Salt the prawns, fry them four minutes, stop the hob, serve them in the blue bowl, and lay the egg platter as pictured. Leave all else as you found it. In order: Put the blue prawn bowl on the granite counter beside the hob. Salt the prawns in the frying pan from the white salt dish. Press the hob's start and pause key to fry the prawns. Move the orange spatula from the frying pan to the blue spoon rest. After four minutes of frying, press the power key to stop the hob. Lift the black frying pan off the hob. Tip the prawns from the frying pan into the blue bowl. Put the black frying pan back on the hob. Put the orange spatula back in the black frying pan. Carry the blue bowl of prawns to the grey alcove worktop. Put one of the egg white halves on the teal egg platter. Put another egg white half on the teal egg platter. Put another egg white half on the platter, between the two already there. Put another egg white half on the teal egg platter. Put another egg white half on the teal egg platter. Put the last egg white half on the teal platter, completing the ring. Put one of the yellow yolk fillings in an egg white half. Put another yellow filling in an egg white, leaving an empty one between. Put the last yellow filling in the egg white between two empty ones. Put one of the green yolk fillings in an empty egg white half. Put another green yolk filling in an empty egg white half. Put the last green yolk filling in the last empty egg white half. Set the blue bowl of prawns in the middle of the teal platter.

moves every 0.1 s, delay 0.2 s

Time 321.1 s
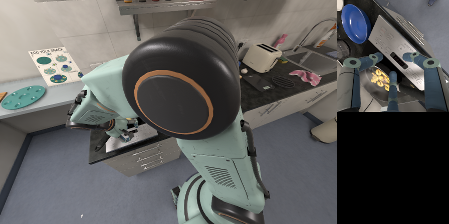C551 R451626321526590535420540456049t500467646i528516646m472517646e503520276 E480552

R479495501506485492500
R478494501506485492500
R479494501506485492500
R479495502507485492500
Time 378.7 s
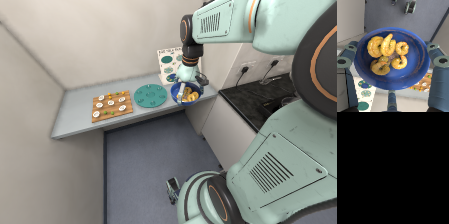C552 R519592350500600500400500493133t500420646i564533647m437533647e542508269 E480552

Rt498528506 B563531500
Rt498528506 B560530499
Rt498528506 B558529499
Rt498528506 B556528500
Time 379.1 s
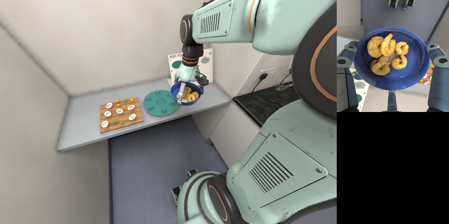C552 R519592350500600500400500493133t500420646i564533647m437533647e542508269 E480552

Rt498528506 B553527500
Rt498528506 B550525500
Rt498528506 B547523500
Rt498528506 B543521500
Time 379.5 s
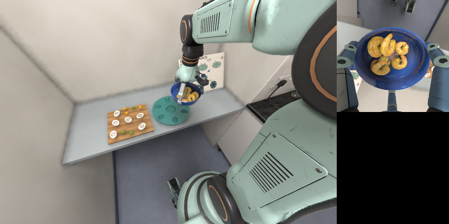C552 R519592350500600500400500493133t500420646i564533647m437533647e542508269 E480552

Rt498528506 B539520499
Rt498528506 B537519499
Rt498528506 B532516500
Rt498528506 B528514500
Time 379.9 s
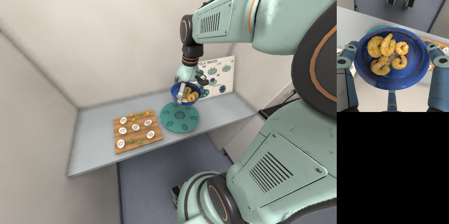C552 R519592350500600500400500493133t500420646i564533647m437533647e542508269 E480552

Rt498528506 B523511500
Rt498528506 B519509500
Rt498528506 B514507500
Rt498528506 B509505500
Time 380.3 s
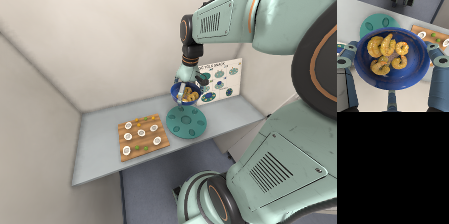C552 R519592350500600500400500493133t500420646i564533647m437533647e542508269 E480552

Rt498528506 B505503500
Rt498528506i485486503
Rt498528506
Rt498528506
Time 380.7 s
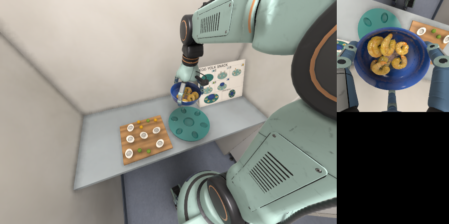C552 R519592350500600500400500493133t500420646i564533647m437533647e542508269 E480552

Rt498528506m523476502
Rt498528506
Rt498528506
Rt498528506
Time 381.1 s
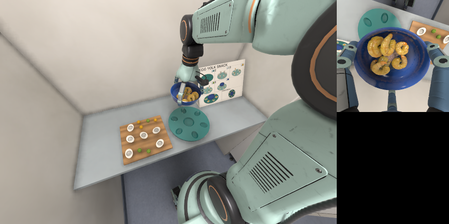C551 R519592350500600500400500493133t500420646i564533647m437533647e542508269 E480552

Rt498528506
Rt498528506
Rt499528506
Rt499528506 E501500
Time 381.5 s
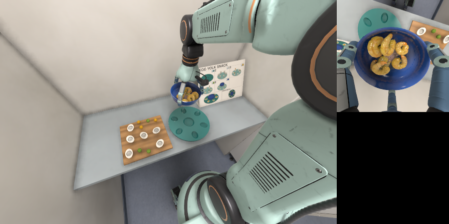C551 R519592350500600500400500493133t500420646i564533647m437533647e542508269 E480552

Rt499528506 E514502
Rt499528506 E540505
Rt499528506 E566509
Rt499528506 E575511
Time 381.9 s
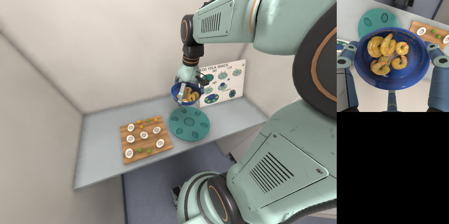C552 R521592350500600500400500495133t500420646i564533647m437533647e542508268 E481552

Rt499528506 E562509
Rt499528506
Rt499528506
Rt499528506
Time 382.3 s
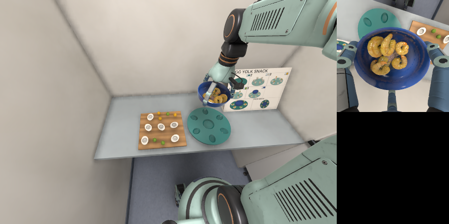C554 R553591340500600500403500523133t500420646i564533647m437533647e551507256 E497554

Rt499528506i484486503
Rt499528506
Rt499528506
Rt499528506
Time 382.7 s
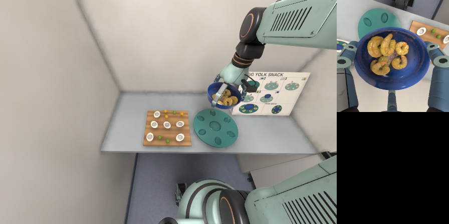C554 R559591337500600500404500528133t500420646i564533647m437533647e552507253 E500554

Rt499528506
Rt499528506
Rt499528506
R509505499500501500500t499528506
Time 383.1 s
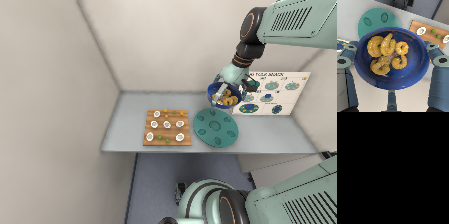C554 R559591337500600500404500528133t500420646i564533647m437533647e552507253 E500554

R522513498500502500500t499528506
R533521497500503500500t499528506
R539525496500504500500t499528506
R542527495500505499500t499528506
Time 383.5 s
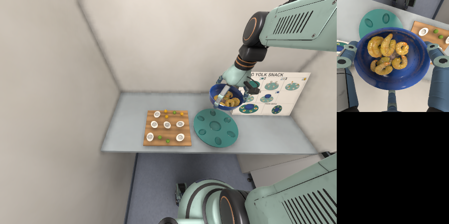C554 R564594336500600500404500530133t500420646i564533647m437533647e553507254 E500554

R542526495500505499500t499528506
R543527495500504499500t499528506
R543527496500504499500t499528506
R543527495500504499500t499528506
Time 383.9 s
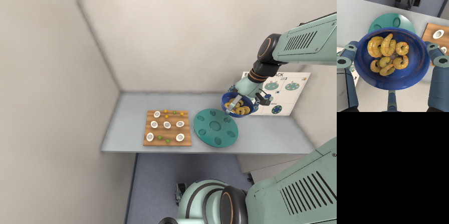C554 R581606334499600500407499536133t500420646i564533647m437533647e556508259 E500554

R543527495500504499500t499528506
R542527495500505499500t499528506
R542527496500505499500t499528506
R542527496500504499500t499528506i484487503
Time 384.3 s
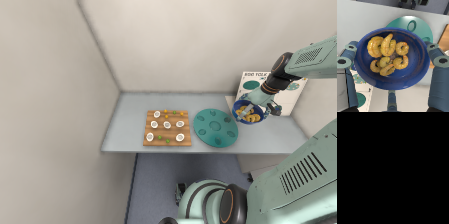C554 R600618332499600500409499541133t500420646i564533647m437533647e564511267 E500554

R543527496500504499500t499528506
R543527495500505499500t499528506
R542527495500505499500t499528506
R541528496500504499500t499528506
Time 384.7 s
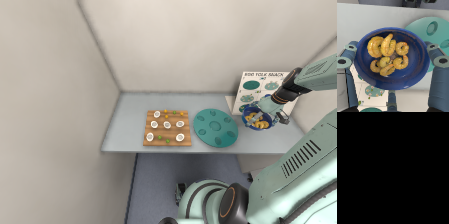C554 R616629330499600500412499547133t500420647i564533647m437533647e575517276 E500554

R540529496500504499500t499528506
R533533497501504499500t499528506
R521539498t499528506
R510538499t499528506
